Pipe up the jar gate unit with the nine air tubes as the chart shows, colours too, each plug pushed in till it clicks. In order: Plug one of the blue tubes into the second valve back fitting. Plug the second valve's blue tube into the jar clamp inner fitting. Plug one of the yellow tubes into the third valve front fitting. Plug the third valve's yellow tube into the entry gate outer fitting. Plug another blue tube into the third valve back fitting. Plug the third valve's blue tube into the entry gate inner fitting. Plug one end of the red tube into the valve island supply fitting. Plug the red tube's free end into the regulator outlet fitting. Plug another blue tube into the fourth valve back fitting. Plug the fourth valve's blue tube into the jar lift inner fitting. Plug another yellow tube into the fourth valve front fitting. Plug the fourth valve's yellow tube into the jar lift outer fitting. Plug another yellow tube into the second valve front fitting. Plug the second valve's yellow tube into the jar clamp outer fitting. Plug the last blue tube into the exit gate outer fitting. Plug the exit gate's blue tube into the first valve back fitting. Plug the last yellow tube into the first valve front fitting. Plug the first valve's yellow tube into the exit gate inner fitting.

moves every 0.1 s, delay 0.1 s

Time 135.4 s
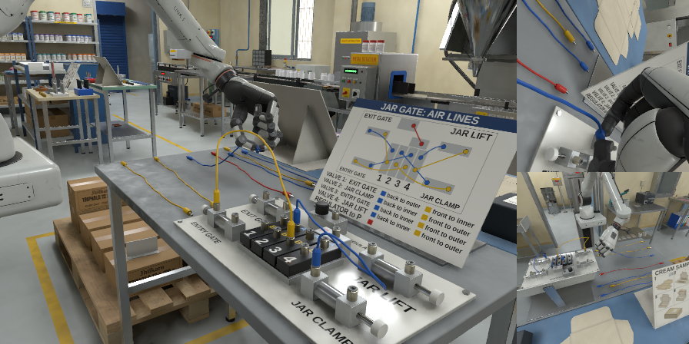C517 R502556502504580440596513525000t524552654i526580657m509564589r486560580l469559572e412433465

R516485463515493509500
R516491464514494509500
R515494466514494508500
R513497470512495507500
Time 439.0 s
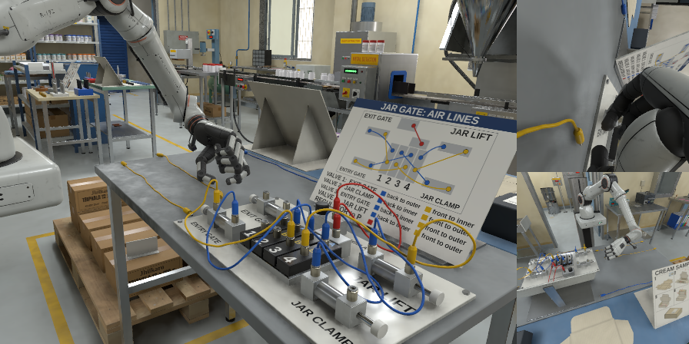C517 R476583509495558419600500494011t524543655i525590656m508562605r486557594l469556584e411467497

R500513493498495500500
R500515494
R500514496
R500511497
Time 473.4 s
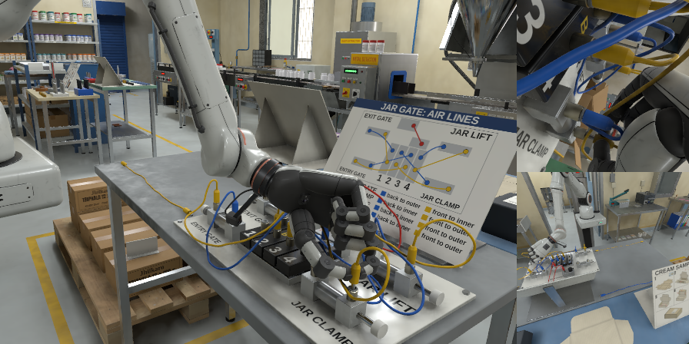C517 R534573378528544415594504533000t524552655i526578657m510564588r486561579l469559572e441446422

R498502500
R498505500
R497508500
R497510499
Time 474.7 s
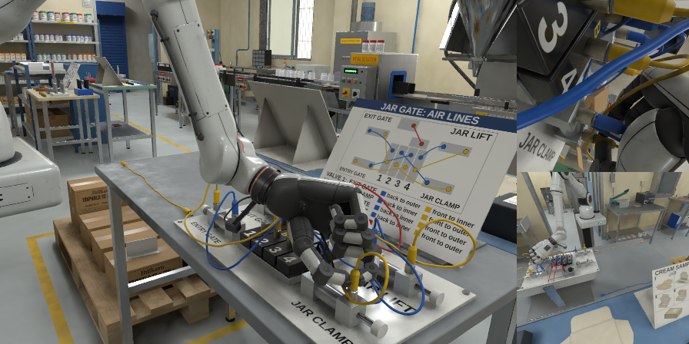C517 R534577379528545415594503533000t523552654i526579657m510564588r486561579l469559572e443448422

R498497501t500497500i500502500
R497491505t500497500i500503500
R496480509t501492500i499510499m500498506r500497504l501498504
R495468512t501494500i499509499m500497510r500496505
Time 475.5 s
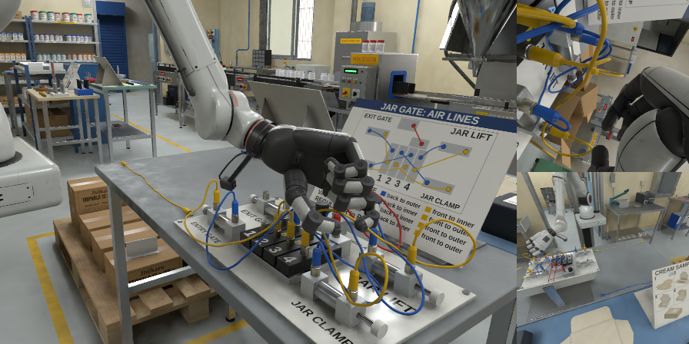C517 R532556385529545415594503534011t524543654i525590656m509561602r486558588l469556581e431435425

R496462532501499500500m500501502r500500503l500500502
R495473543501499501500m500501502r500500503l501500502
R495485550501499501500r500500503l501500502
R495493553501498500500r500500503l501500502
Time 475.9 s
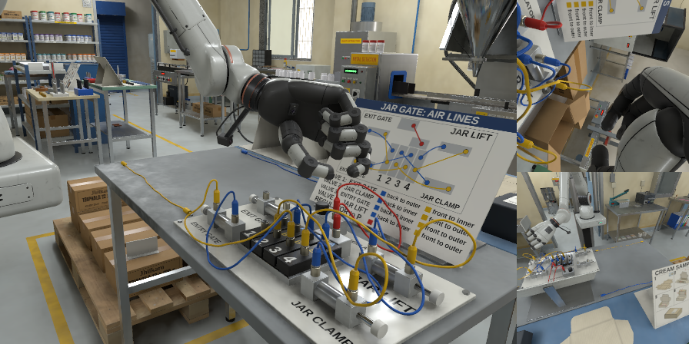C517 R531541400531546417593503537011t524544654i525590656m509562605r486557591l469556583e418425429

R495498553501498500500
R494499553501498501500
R494499553501498501500
R495499554502498500500
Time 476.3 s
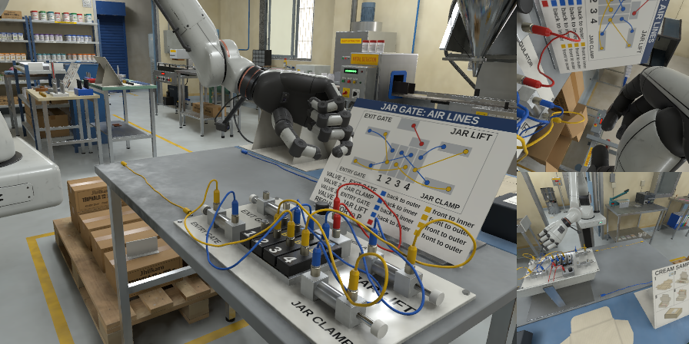C517 R530540423533548419592503540011t524544654i525590656m509562605r486557594l470556584e415425438

R495499552502498500500
R495499553502497501500
R495499552502497501500
R494500552502497501500
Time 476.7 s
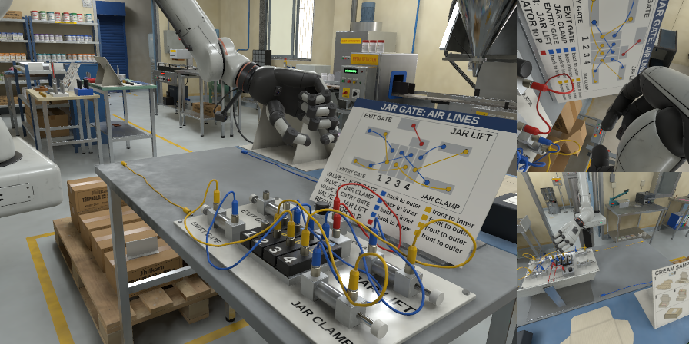C517 R528540447536550421590502543011t524544654i525590656m509562605r486557594l470556584e415426446

R494499552502497501500
R495498552502497500500
R495499551502497500500
R495499552502497500500
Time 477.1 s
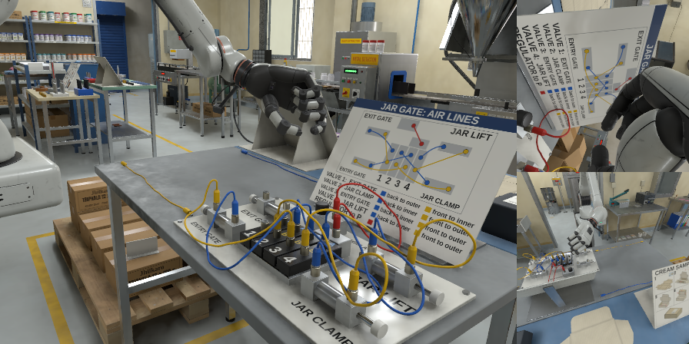C517 R527540470539551424589502546011t524544654i525590656m509562605r486557594l470556584e414429455

R495499552502497501500
R497499551502497501500
R502500551502497500500
R508502549502497500500
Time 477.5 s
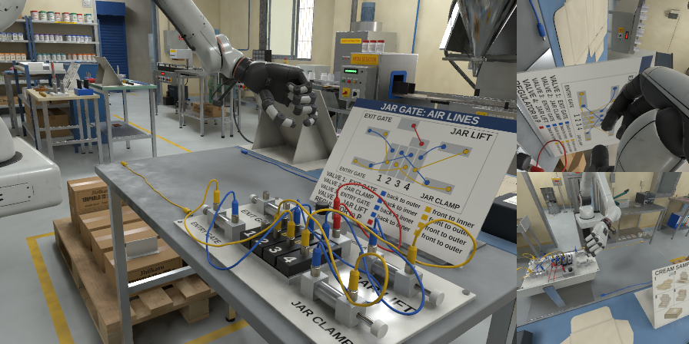C517 R526540494541554426587502550011t524544654i525590656m509562605r486557594l470556584e415434465

R518504545502497500500
R527506541502497500500
R535512532502497500500
R539517525502497500500
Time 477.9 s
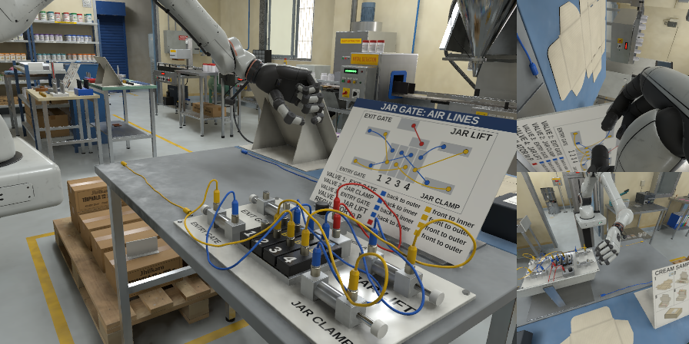C517 R536543514543555428585502552011t524544654i525590656m509562605r486557594l470556584e420446475

R538526519502496499500
R533534516503496499500
R526542512
R522545510502497498500
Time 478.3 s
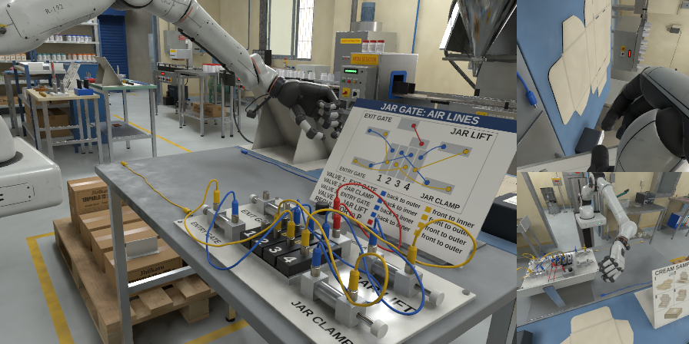C517 R551556523544557430584502554011t524544654i525590656m509562605r486557594l470556584e430465482

R519548508502496498500
R516547506
R513540504502497499500
R510531503
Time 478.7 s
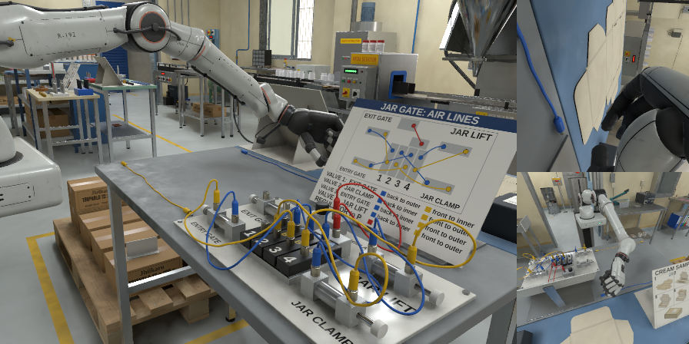C517 R559577527545557432583501556011t524544654i525590656m509562605r486557594l470556584e436487485

R506515501
hold
hold
hold
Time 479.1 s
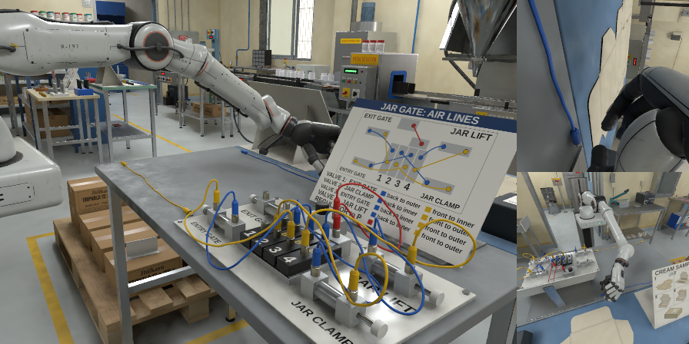C517 R561583528547558433582500558011t524544654i525590656m509562605r486557594l470556584e437496485

hold
hold
R500499498
hold
R500499498
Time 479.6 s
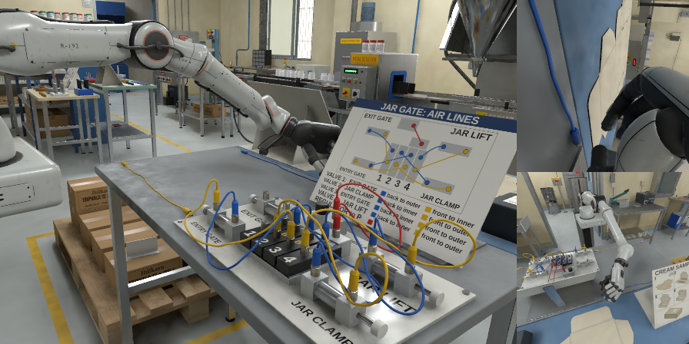C517 R561583528547558434582500558011t524544654i525590656m509562605r486557594l470556584e437496485

hold
hold
hold
R499508497499501500500
R498516495498501500500
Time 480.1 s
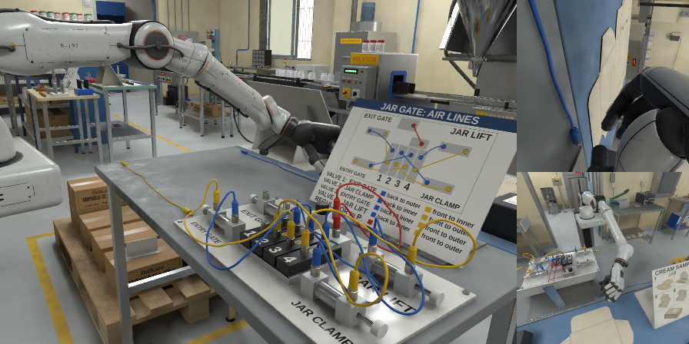C517 R561583527547558433582500558011t524544654i525590656m509562605r486557594l470556584e437496485

R498519496
R499514498
R499510499
R499508499
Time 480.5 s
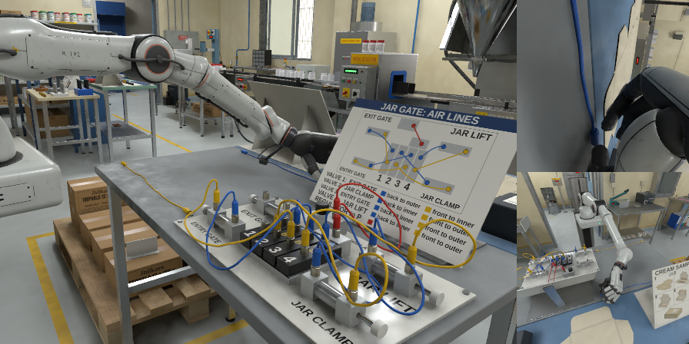C517 R561591526546557432582501557011t524544654i525590656m509562605r486557594l470556584e437503485

R500504499
R499503499
hold
hold
Rt501504500i500495500
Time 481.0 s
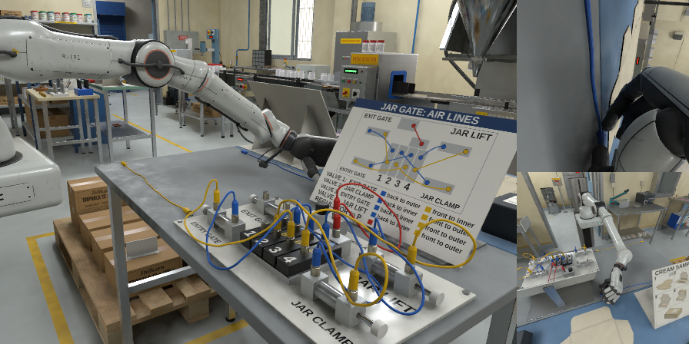C517 R561593526547557432582501557011t524544654i525590656m509562605r486557594l470556584e437505485

hold
Rt501504500
R499501498t501503500i501495500
Ri501495500
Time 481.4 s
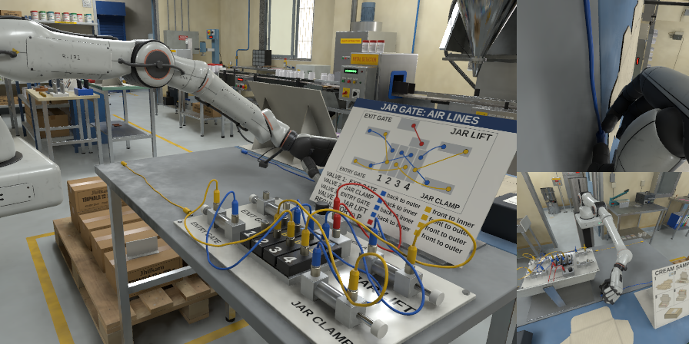C517 R561593526547557432582501557006t524547654i525587657m509562605r486557594l470556584e437505485

Rt501502500i501495500
Rt500503500i500494499
Rt500503500
Rt500503500i501495500
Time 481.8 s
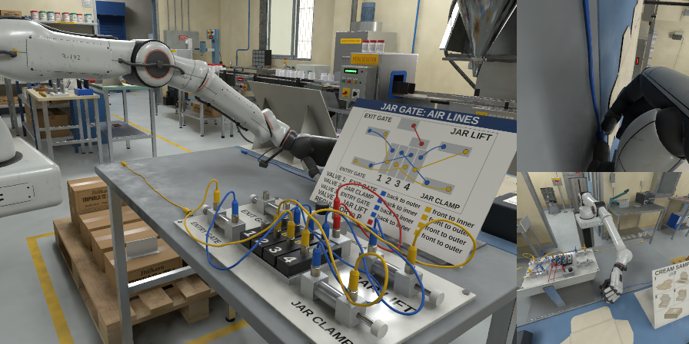C517 R561593526547557432582501557000t524550654i526582657m509562605r486557594l470556584e437505485

Rt501502499i501496498
Rt502511494i503488493m500500496r500500497l500500497
R499502498t503519490i504480488r500500496l501500496
R498499499t503520489i504479487m500500495r500500496
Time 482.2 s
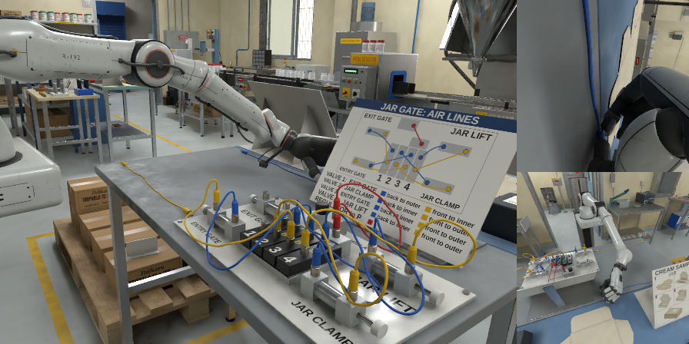C517 R561592526547557432582501557000t525552654i527580656m509562603r486557592l470556583e437505485

R497495501t503522489i504478488m500500495r500500496l501501496
R495486504500500499500t503520489i504480488r500500496
R491474508501499497500t502516492i503484491m500500496r500501496l500501497
R488465510502497494500t502512494i502488493m500500496r500501496l500501497
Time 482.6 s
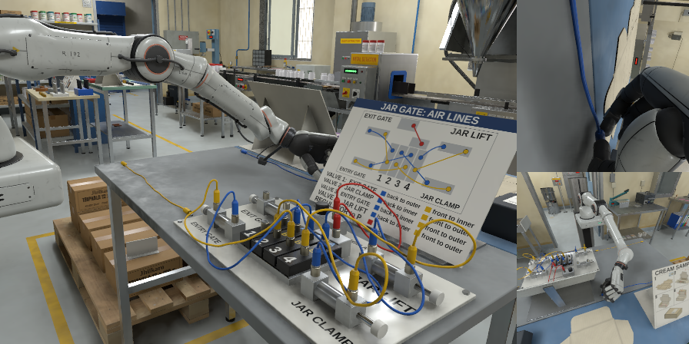C517 R560589528548556432582500557000t524552654i527580657m509562597r486557587l470557578e437503486

R486461509504495491500t502513493i502487492m500500496r499501496l500501497
R485463506505494489500t503517491i504484490m500500496r499501496l500501497
R485464503507493489500t503519490i504482489m500501496r499501496l500501497
R485467500509491491500t503521489i502479487r500502497
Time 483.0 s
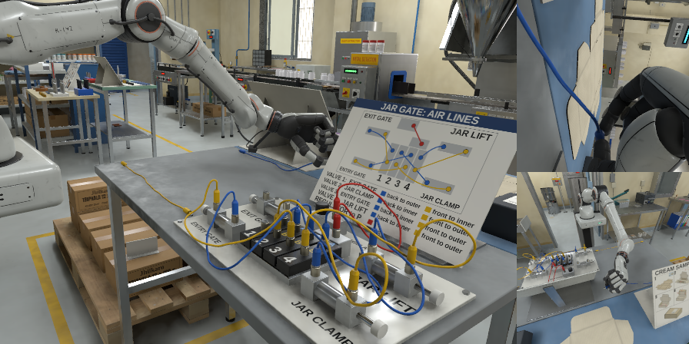C517 R554573533562553441575484564000t524552654i531580657m509562592r486559582l469558574e433482486

R485469496510490493500t503522488i500478486m500502498
R485472492512490495500t504522488r500502499
R485474490513490497500
R485477487513490500500
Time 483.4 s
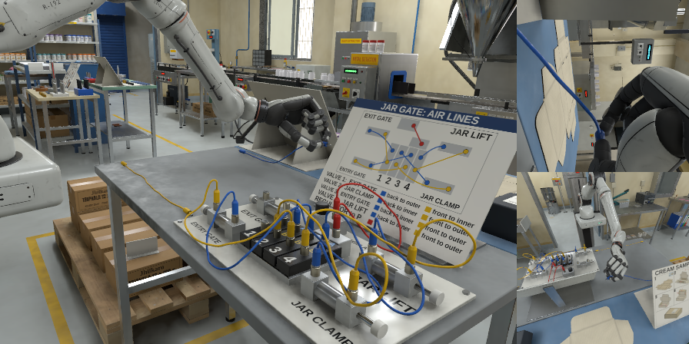C517 R548560533575554462561465571000t524552654i528580657m509564589r486560579l469559573e429461480

R485480485514490502500
R486482483515490503500
R487485481515490505500
R487488480515491507500
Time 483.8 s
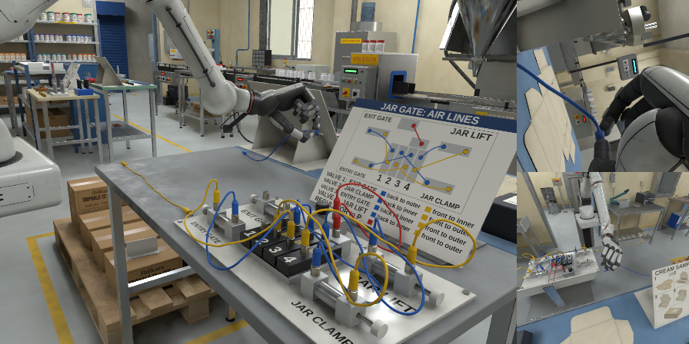C517 R541552528578561487550450571000t524552654i528580657m509564589r486561579l469559573e426447470

R487490479515492508500
R488492479514492509500
R489494479514492510500
R489495478514493512500
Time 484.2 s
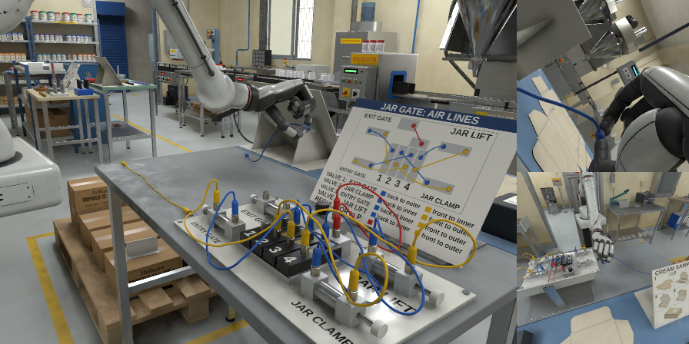C517 R534548522571570511548441565000t524552654i528580657m509564589r486561579l469559573e424438458

R488496477513494513500
R489496478512494513500
R489498477511494515500t505522488
R490499477511494516500
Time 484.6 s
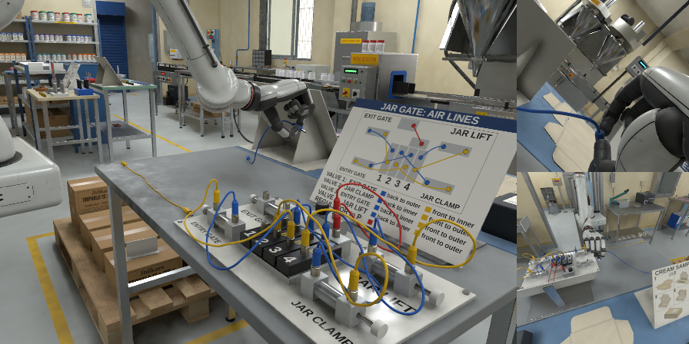C517 R527547514555577532553438558000t524552654i528580657m509564589r486561579l469559573e424433448

R490499476510495516500
R489499476509495516500
R488499476507495517500
R488500476506496517500
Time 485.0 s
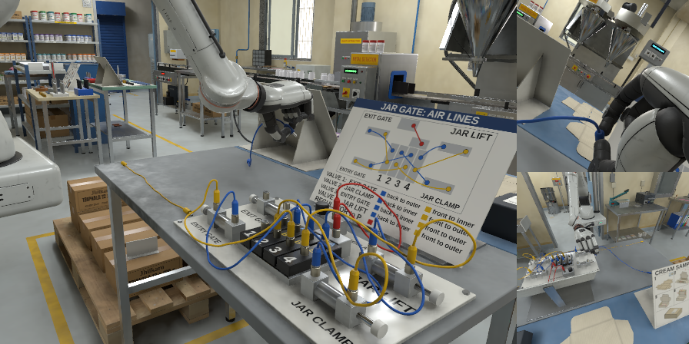C517 R520548505533582547563444553000t524552654i528580657m509564589r486561579l469559573e424431439

R488501475505497518500
R488503474503497519500
R489506474501497519500
R489509475500498519500
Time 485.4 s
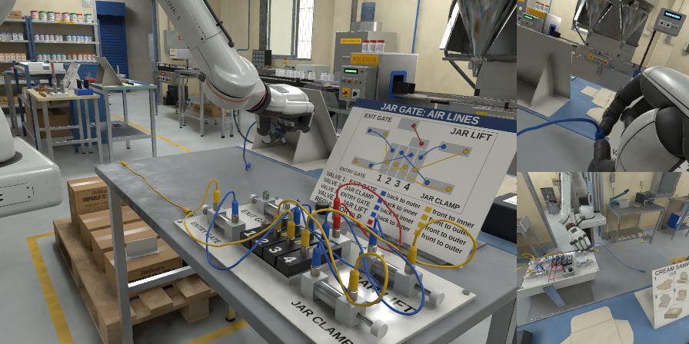C517 R513549495508584554574459553000t524552654i528580657m509564589r486561579l469559573e424429432

R490514476498499519500
R492519478497499519500
R494525481496499518500
R496528484495499516500
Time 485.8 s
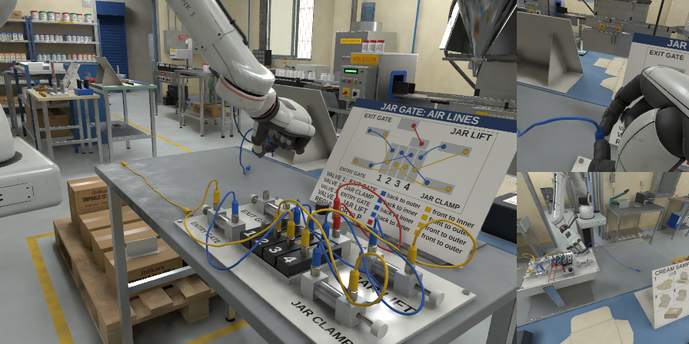C517 R507557486482583553582483555000t524552654i528580657m509564589r486561579l469559573e427432427

R498526489496499513500t506522488
R500520494497500508500
R500509497498500503500
hold
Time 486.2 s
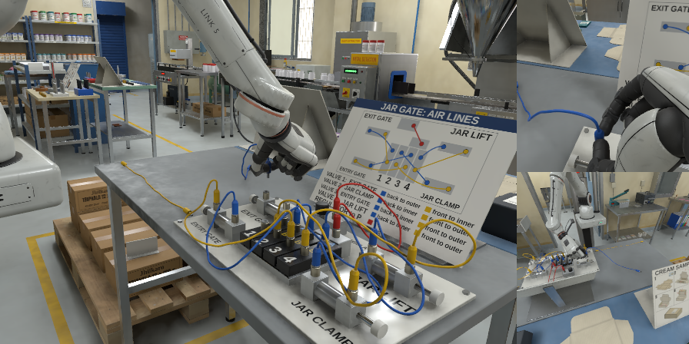C517 R506567481468581549583499556000t526552655i528580657m509564589r486561579l469559573e435438426

Rt504522488i503480487
R498499500499500500500t503518490i502484490m500500499r499501499l500501499
Rt503513493i502488493m500501497r499502498l500501498
Rt502510495i500491495m500500498
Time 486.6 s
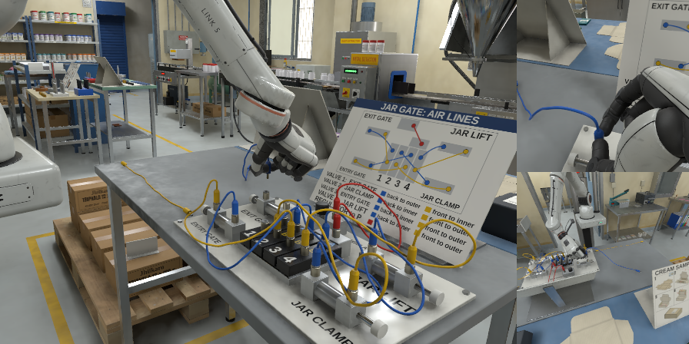C517 R506567481467581548583500556000t526552655i529579657m509564588r486561579l469560572e435438426

Ri498490494
Ri501491495m500499501r500500501l501500501
R499499501
hold
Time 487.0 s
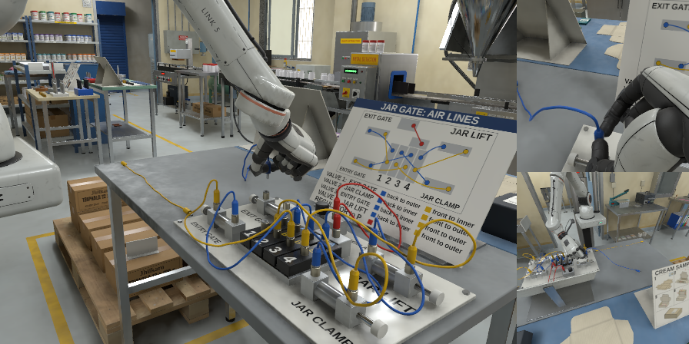C517 R506567481467582548583500556000t527551655i526579656m509564587r485562578l468560571e435438426

hold
hold
R497509499501500501500
R496518499
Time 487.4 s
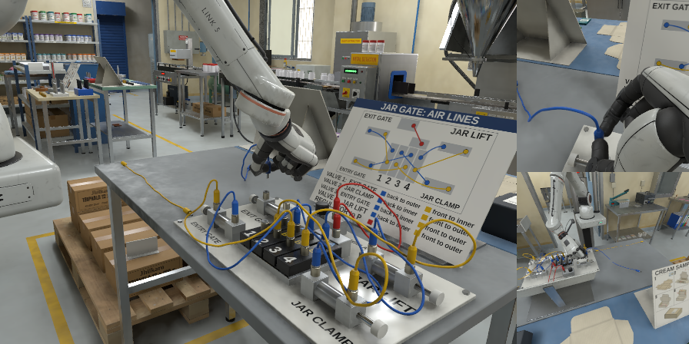C517 R506567481467581548583500556000t527552655i526579656m509564588r485562579l469560572e435438426

R497518499501500501500t501512494i501490495m500500501r500499500l500499500
R499510500t502514493i502488494
R499504500i502489494
Rt502511495i502491496r500501499l501500500
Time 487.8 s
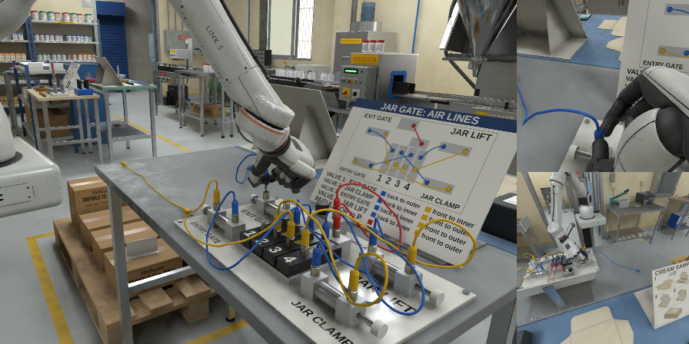C517 R505574481466580549583501556000t526552655i526579657m509564588r486561579l468559572e439443426

hold
Rt501511495
Ri501491495
hold
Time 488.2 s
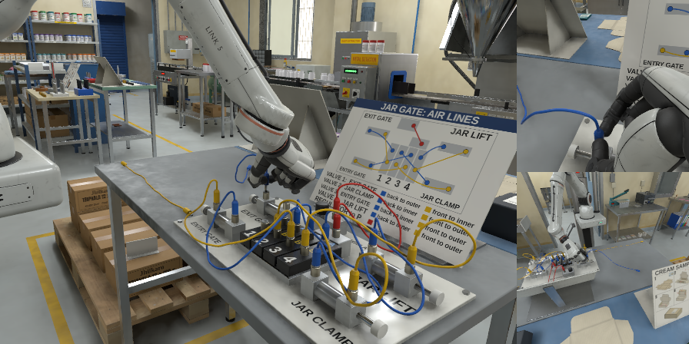C517 R505574481466580549583501556000t526552655i526579657m509564589r486562579l468559572e439443426

R499500499
R500500499
R500501499
R499501500
